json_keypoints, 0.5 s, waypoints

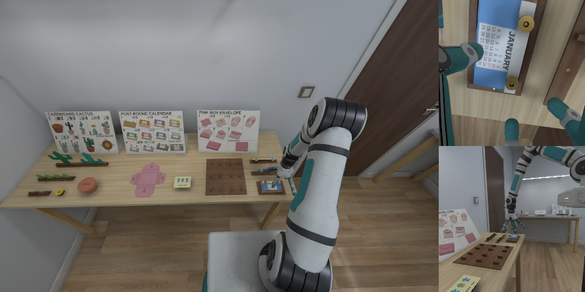R 511 -179 66, 0 0 -100, 73 -69 0, 89, tips 0 -59 147, 112 -36 130, 30 41 147, -28 39 147, -112 -36 129. Base. Camera 21 184 936, 66 -2 -75, -3 -100 0
{"arm": {"points": [511.3, -179.2, 185.7, 471.4, -141.9, 65.7, 550.8, -217.0, 65.7], "thumb": [0.0, -58.5, 147.0], "index": [112.1, -36.4, 129.5], "middle": [30.2, 41.4, 147.0], "ring": [-28.4, 39.0, 146.6], "little": [-112.5, -36.3, 129.2]}, "base": [0.0, 0.0, 0.000]}

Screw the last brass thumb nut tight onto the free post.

{"arm": {"points": [510.7, -179.9, 185.9, 476.6, -190.4, 66.0, 544.6, -170.0, 65.8], "thumb": [0.0, -39.8, 141.5], "index": [112.4, -36.5, 129.3], "middle": [17.3, 23.8, 132.7], "ring": [-15.5, 21.6, 132.7], "little": [-112.6, -36.3, 129.2]}, "base": [0.0, -0.1, 0.000]}
